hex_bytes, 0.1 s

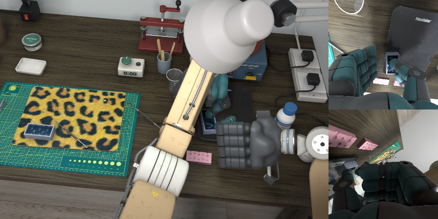R 149 746 470, -89 37 25, -42 -53 -74, 50, tips 0 -105 175, 43 -29 118, 14 -29 118, -14 -29 118, -43 -29 118. L 133 797 594, 0 100 0, 100 0 8, 39, tips 0 34 180, 43 -31 184, 14 -31 184, -14 -31 184, -43 -31 184. Camera 855, 3 80 60, 100 -4 0

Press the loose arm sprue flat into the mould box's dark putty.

800800800800800800AC28008008008008008008008008008008008008008008008027FE7E7800800800BE5800800800800800800800800800800800800800800800
